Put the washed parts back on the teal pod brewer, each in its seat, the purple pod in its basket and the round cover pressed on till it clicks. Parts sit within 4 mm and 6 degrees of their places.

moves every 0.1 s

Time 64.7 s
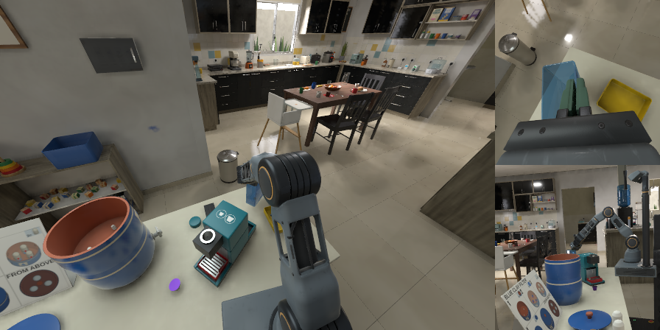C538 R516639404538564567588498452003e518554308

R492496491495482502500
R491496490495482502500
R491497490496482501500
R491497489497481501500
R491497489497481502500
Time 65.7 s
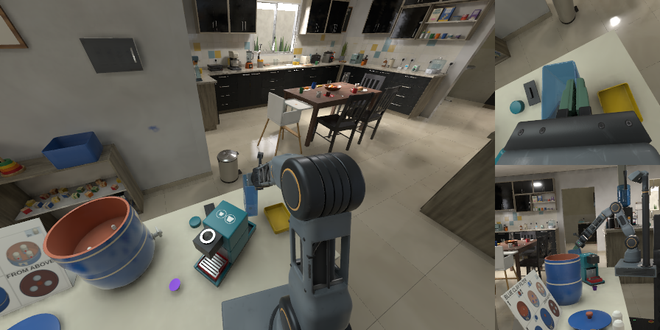C538 R506635393487572569598500518003e527545295

R490496488502481503500
R490496488504481503500
R490497487504481502500
R491497487504481502500
R490498486505481503500
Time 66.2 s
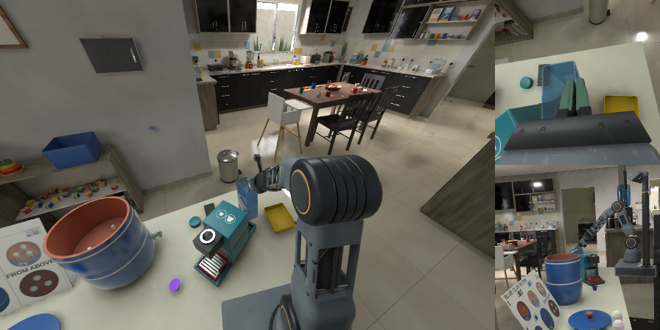C538 R501634387461567564586502550003e529544292

R490499486505482504500
R489500486505482504500
R489501485506482504500
R489504483504482503500
R489507481502483502500
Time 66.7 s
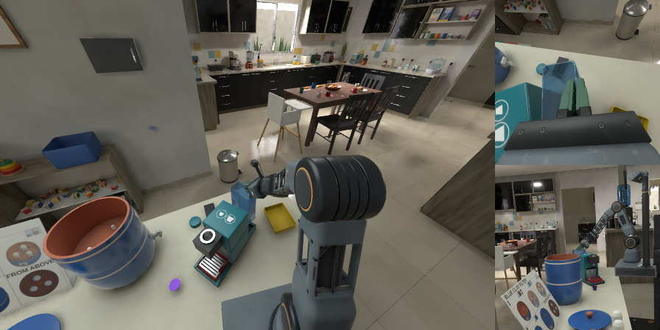C538 R496634379438558553566501575003e531544293

R489511482501486501500
R490513485501490500500
R493509491500495500500
R497503496
R500500499
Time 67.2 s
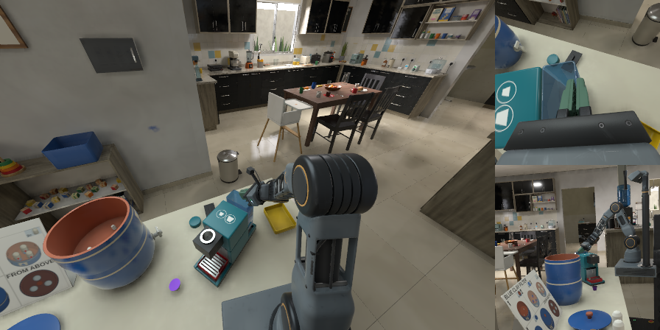C538 R491638373430557544553500585003e531545296

hold
hold
hold
R502501495501499502500
R503503491502499504500
R503506492502500503500
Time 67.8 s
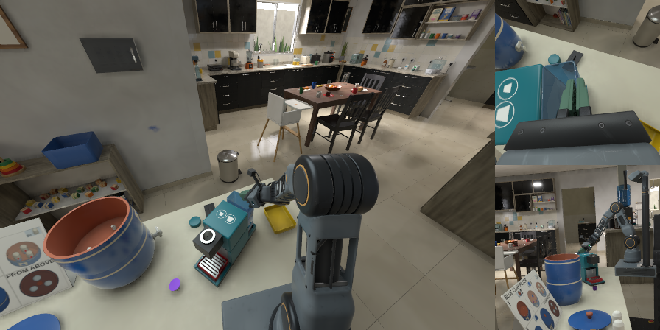C538 R492639371429555544553501585003e531545296

R501507497
R502506498
R504503497
R502505499499500499500
R497507502498500498500
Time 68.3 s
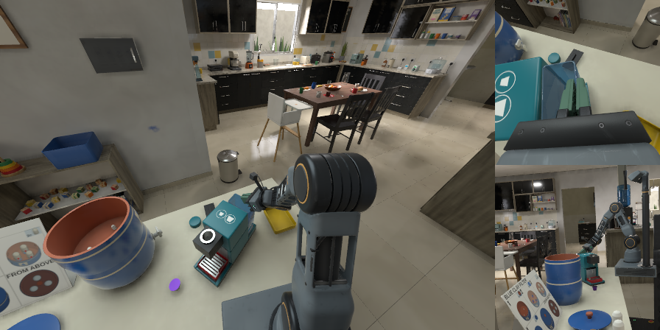C538 R493642370428553545553500585003e532546298

R496507502
hold
hold
hold
R499503501500500499500
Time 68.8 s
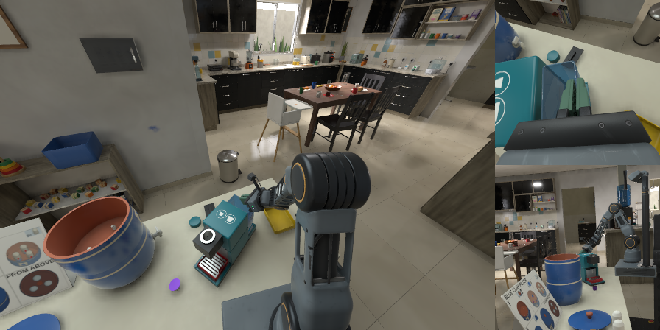C538 R492644370429556544553501585003e531547299

R498507502
R497510502499500499500
R498510502499500499517
hold
hold
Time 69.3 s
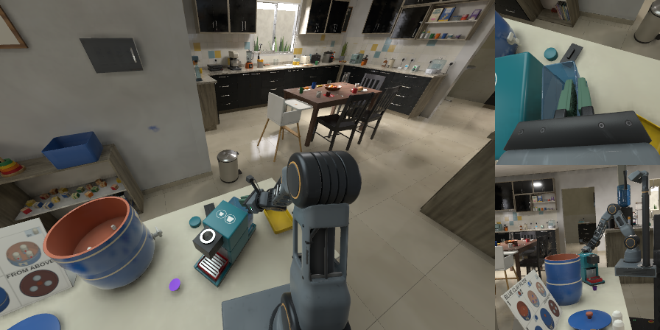C538 R491648371430557543553500585012e530549302

hold
R500500500
hold
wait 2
R500486500
R499472500
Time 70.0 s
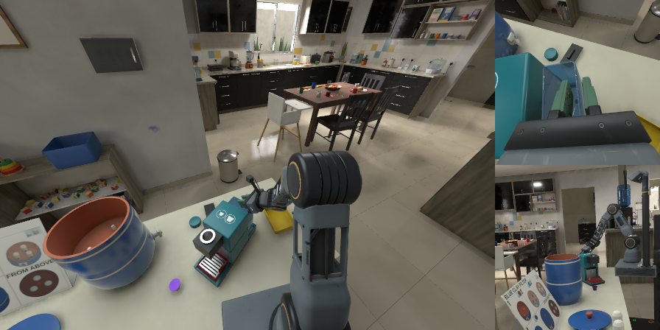C538 R491646371430557543553501585020e530548300

R494467504500497499500
R487471510499494498540
R476479520498490497540
R466487527498486495540
R461497531497483494540
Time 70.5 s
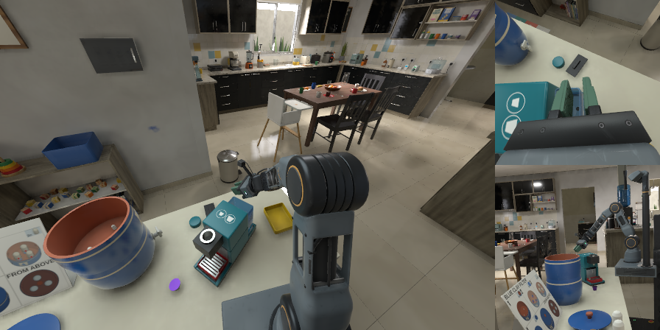C538 R482633378428561533541500591020e528547299

R460503530497482494540
R462510526498482494540
R464515522499481494536
R467522517499481494500
R470528513499482494500
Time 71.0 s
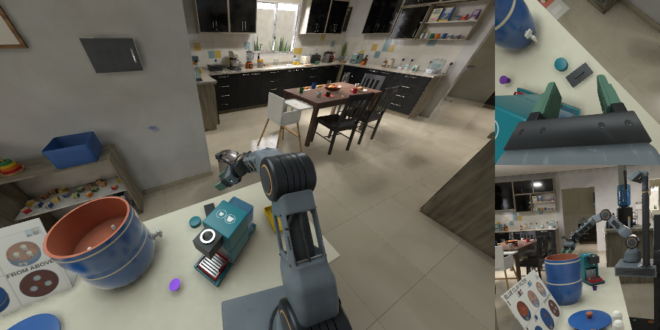C538 R462639391429571506509501600065e518561317

R473535508500482494500
R476540503501482493500
R478546498501482493500
R480549495501483494500
R481551494501485495500
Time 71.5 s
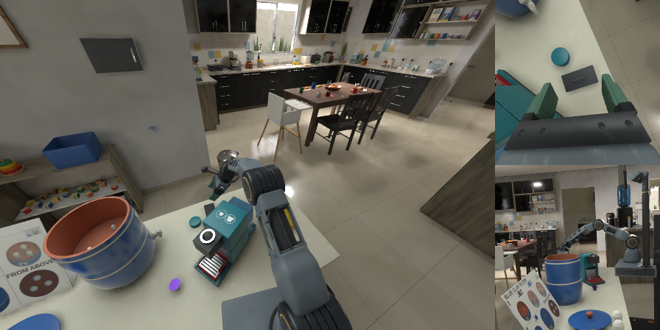C538 R450661392440579485477501597074e508581330

R483549494501487496500
R485542494501491497500
R488532495501495498500
R493517497
R498506499
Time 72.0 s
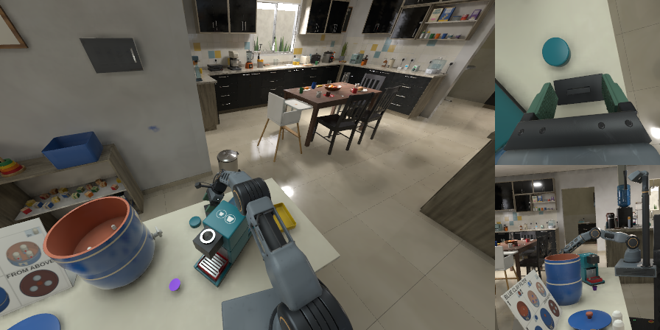C538 R443680389447582478463501593074e501596334

hold
hold
R502508499
R504517497501500500500
R503522497
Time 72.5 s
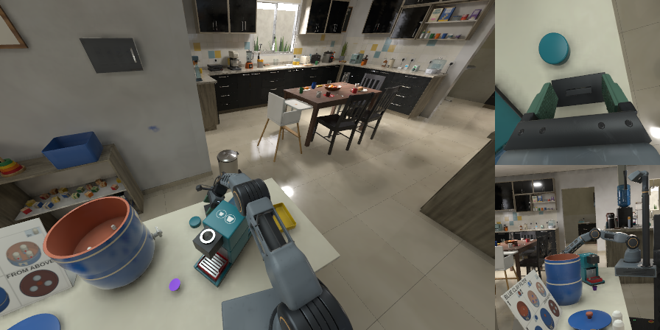C538 R444684388447582478463500593074e501597334

R501520499
R500512500
R500505500
hold
R500500500500500500460
R500500500500500500460
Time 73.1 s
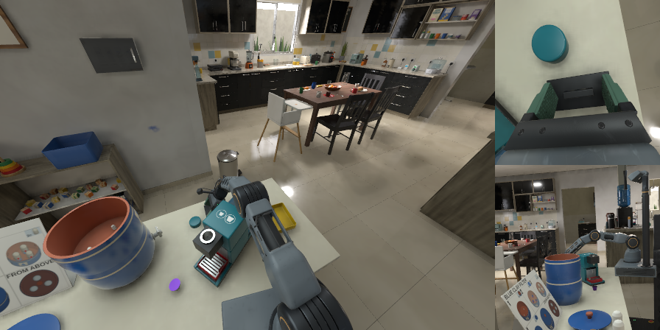C538 R444689388447582479463500593074e501601335

R500499500500500500460
hold
R500500500500500500460
R500500500500500500460
R500500500500500500460
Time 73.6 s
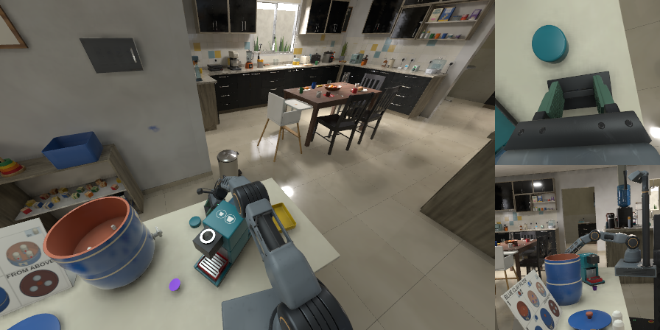C538 R444689388447582479463500593049e501600335

R500500500500500500490
R500500500500500500490
R500500500500500500490
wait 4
R501485500500503500500
R502470501500506500500
R503459503500512500500
R504460504500516500500
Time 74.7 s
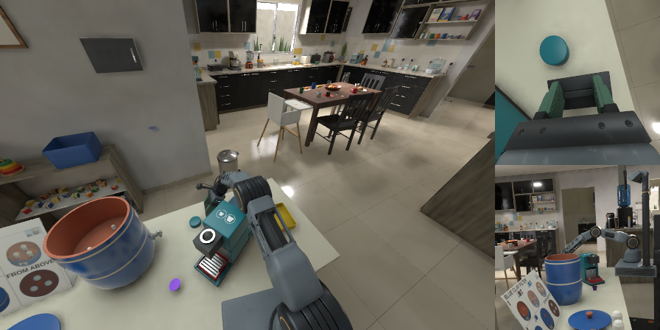C538 R444679389445582484472500596049e502591333

R504466505500518502500
R503473505501519503500
R503478505501519504500
R503478504502519504500
R503479505502520504500
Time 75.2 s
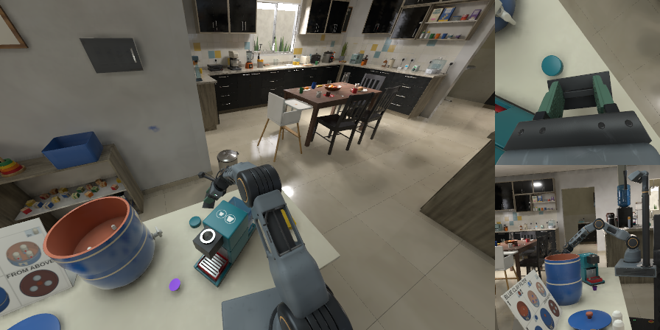C538 R446664391439579505505498600049e506575326

R503480505502520504500
R504479505502519504500
R505479504503519504500
R505479504503519504500
R505479504502520503500
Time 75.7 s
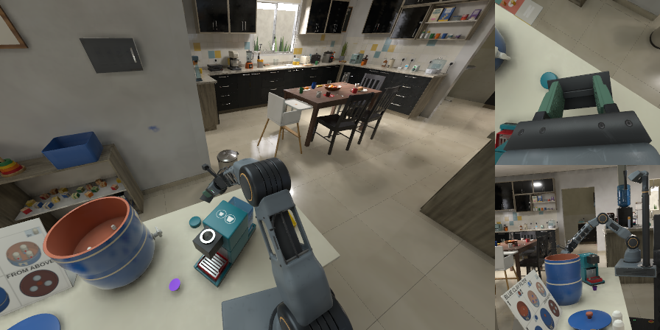C538 R448653394439573530540496592049e508565318

R507478504502520503500
R508478503502520503500
R509479501502520503500
R509480500502519503500
R510480499501519503500
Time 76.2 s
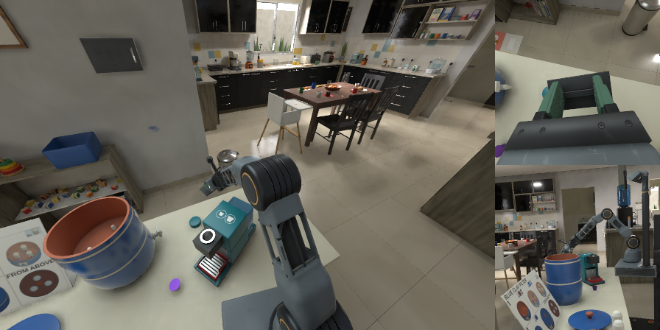C538 R453642395450569553570496572049e510557309

R512481499501520503500
R514482497500520503500
R515484494500520503500
R516486493499520503500
R516488491498520502500
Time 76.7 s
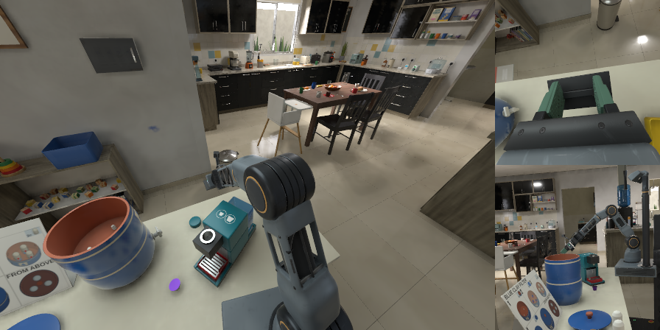C538 R460633393468566567591501542049e512551300

R518491490497520502500
R519492489497520502500
R519495487497519501500
R518497486496519501500
R519499486495520501500
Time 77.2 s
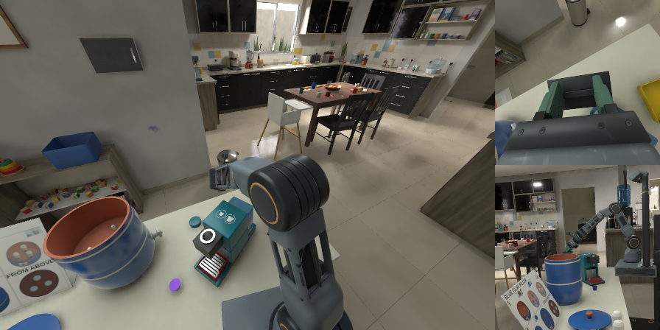C538 R469630387491570571600505508049e514547293

R518500485494520501500
R518502484494519500500
R518503485494519500500
R517505485493519500500
R516505485492519500500
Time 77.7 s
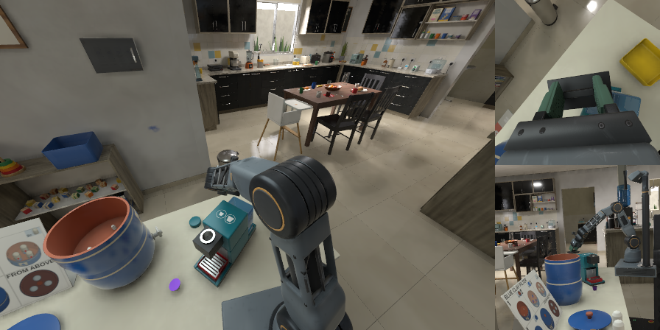C538 R479631379514577562596505473049e515546290

R515507484493518499500
R515510484494517499500
R514515484496513499500
R512517486498509500500
R507512491500505500500
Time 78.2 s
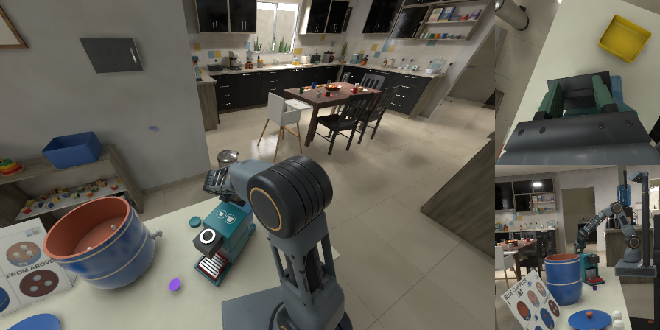C538 R486637371529582549586501449049e514546291

R502504496500502500500
hold
hold
R504500497
R508501493
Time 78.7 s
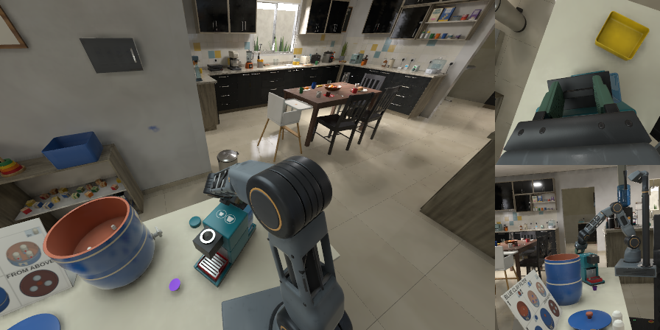C538 R487638369530582549585501447049e514546291

R510501490500500499500
R509501491
R505501494
R502502498
R500506500
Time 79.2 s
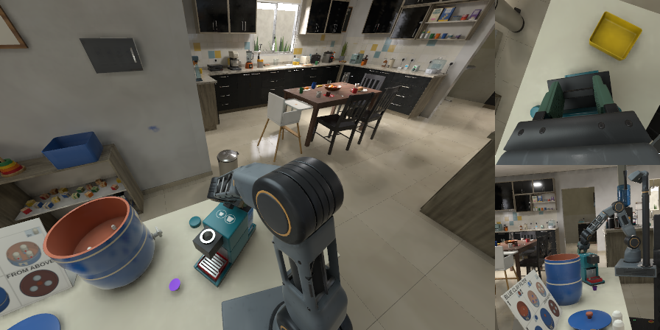C538 R491639366531582549585500447049e516545288

R500509500
R500507500
hold
R500500500
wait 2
R500501501
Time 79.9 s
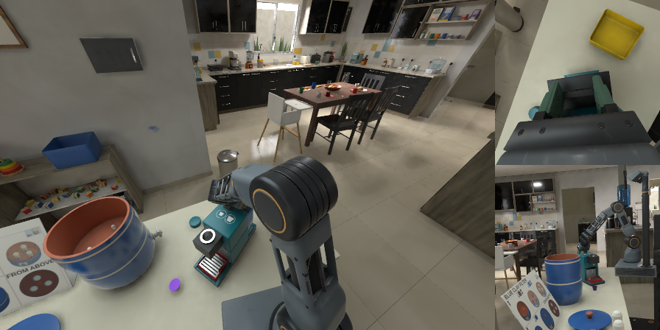C538 R491641366531582549585500447049e515545290

R500503501500500500515
hold
hold
hold
hold
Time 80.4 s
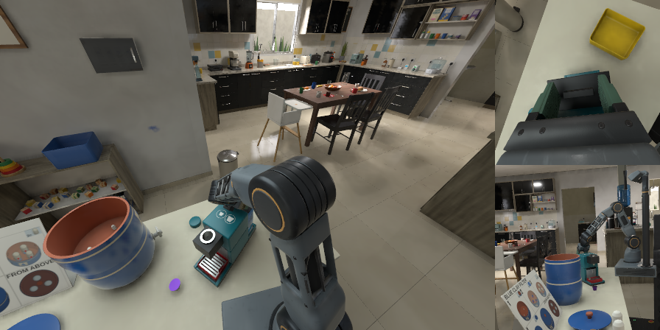C538 R491642366531582549585500447064e514546290

hold
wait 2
R500486500
R499473500
R492467499501498499500
R482473499501495499500
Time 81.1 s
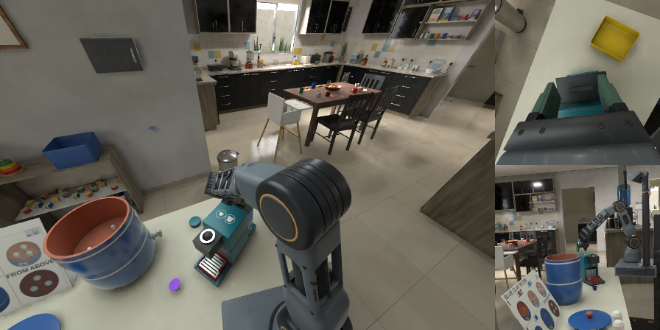C538 R488632366530581550586500449064e517544286

R466482498502491499500
R454490495503488499500
R447496489504485498500
R447499482504484498500
R450500474505484499500
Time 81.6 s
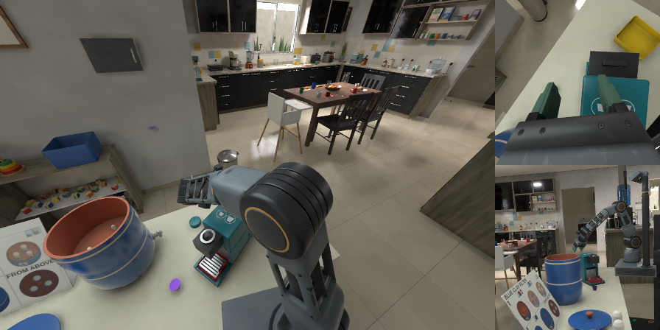C538 R464628360519577561596499471064e512545284

R453499469505485500500
R456500465504485500500
R459501463504485500500
R461504461504485500500
R463507459504485500500
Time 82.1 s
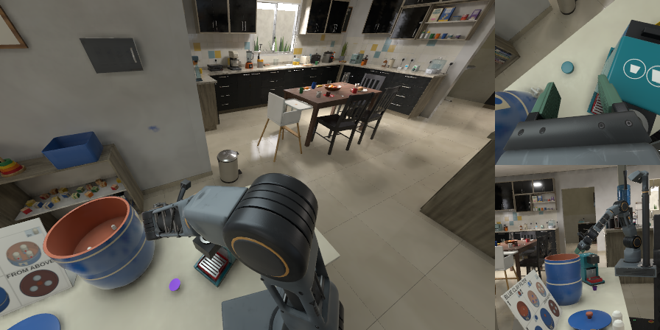C538 R442628341502571570600500497064e507545278

R466514459504485500500
R471521459504486500500
R477530460503487501500
R482536462503488501500
R487541465502489501500
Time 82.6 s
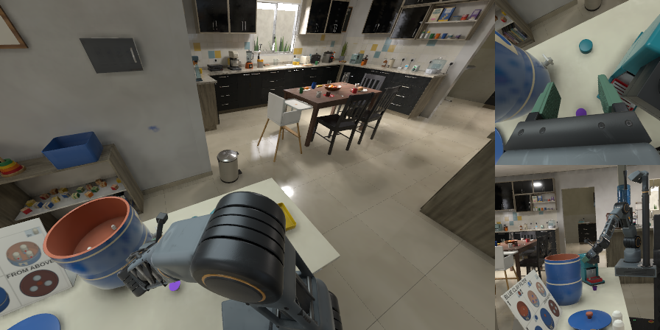C538 R430642320485566573598500520064e498548273

R491544468502490501500
R496547471502492501500
R498549474502493501500
R498549479501493501500
R498548483501494500500
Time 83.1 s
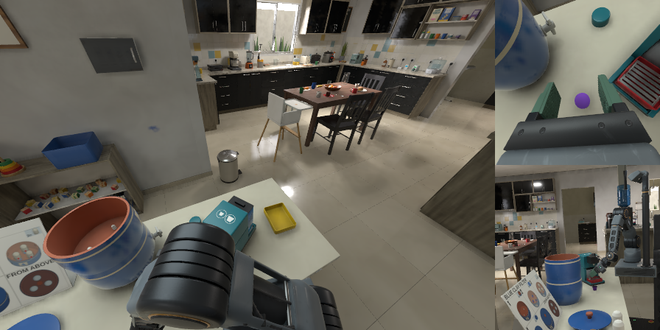C538 R428667306473563573594501534064e482558269

R498541491501496500500
R497532497500497500500
R498518501
hold
R500500500
hold
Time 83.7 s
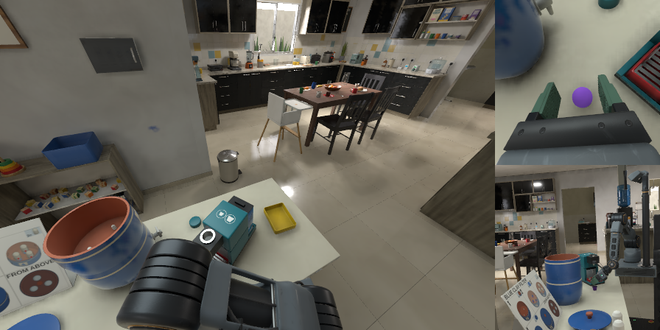C538 R427678305471563572593501537064e472568268

R500501500
R501506500
R502513501
R502516501
R501515500
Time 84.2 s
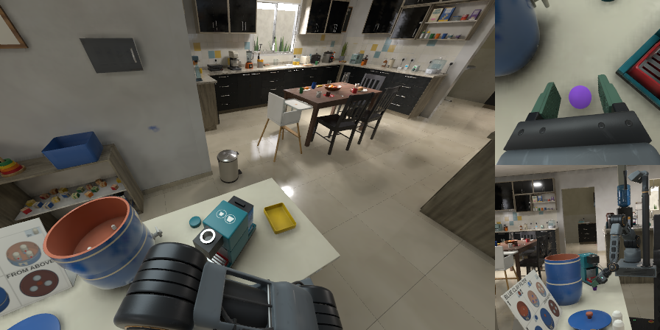C538 R427684305471563572593500537064e470571268

R500509500
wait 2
R500499500500500500460
R500500500500500500460
R500500500500500500460
hold
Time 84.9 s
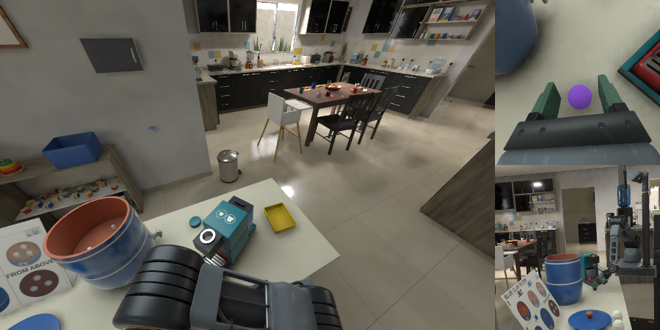C538 R427685305471563572593500537063e469573268

hold
R500500500500500500460
R500500500500500500460
R501500500500500500490
R501500500500500500490
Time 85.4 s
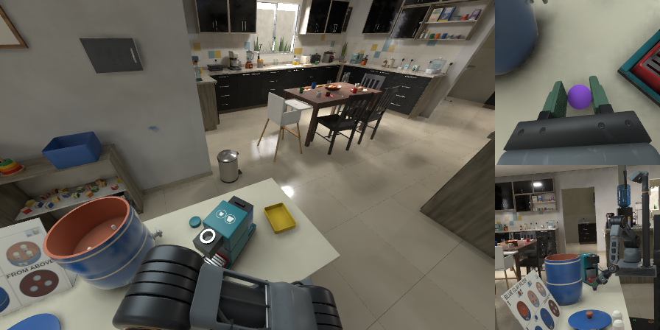C538 R427685305471563572593500537039e469573268

R500500500500500500490
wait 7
R501500500
hold
hold
hold
R501485500500501500500
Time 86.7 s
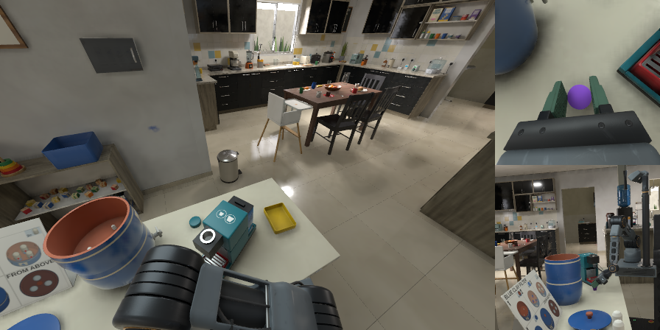C538 R427685305471563572593500537039e469573268

R503470501500502500500
R506458503500503501500
R509454506501504500500
R512449508501506500500
R515446509500507500500
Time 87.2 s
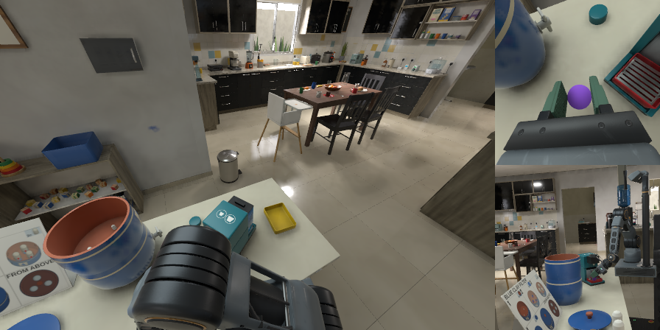C538 R431664307475563574595501531039e483558268

R517444509500508500500
R518445510500509500500
R520445511500510500500
R522446513500511499500
R525447514500512499500
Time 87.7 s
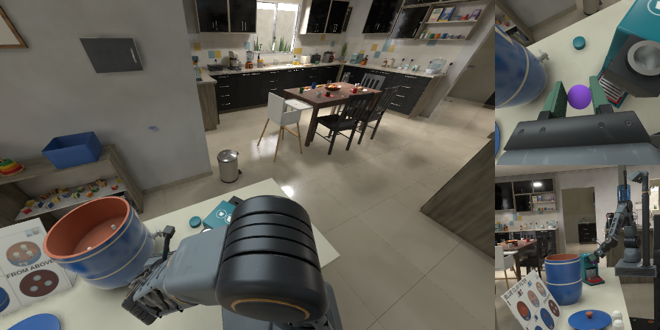C538 R441636312487563576599501516039e507544268

R527450516501514500500
R533458518501516500500
R537469521500518500500
R538486521500519499500
R535501519500518499500
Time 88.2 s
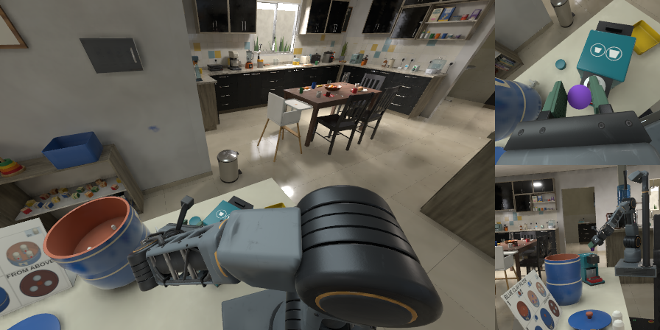C538 R457617322509563577599501488039e523540268

R524515514501513499500
R514521508501507500500
R506516503500503500500
hold
hold
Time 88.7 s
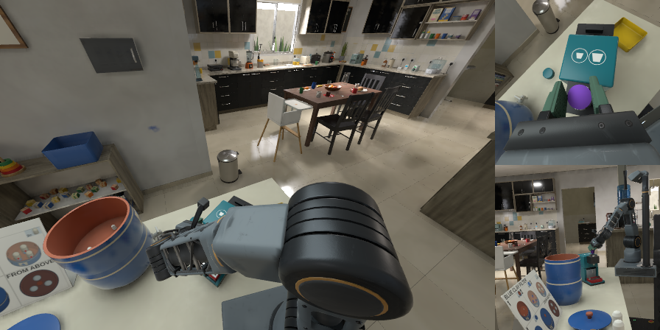C538 R465624326519563575597501475039e520540269

hold
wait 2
R499504501
R499508501501500500500
R499513500
R500515500
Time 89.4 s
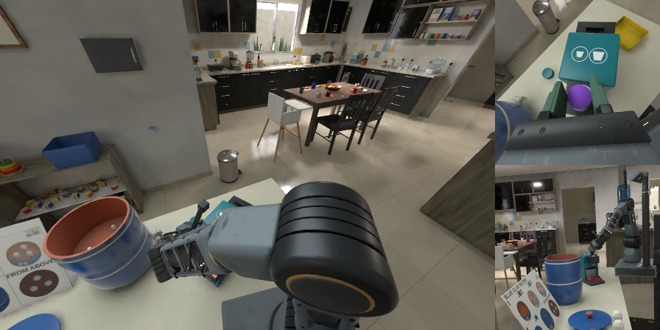C538 R465627326519562576597501475039e518541270

R500511500
hold
hold
hold
R500504500
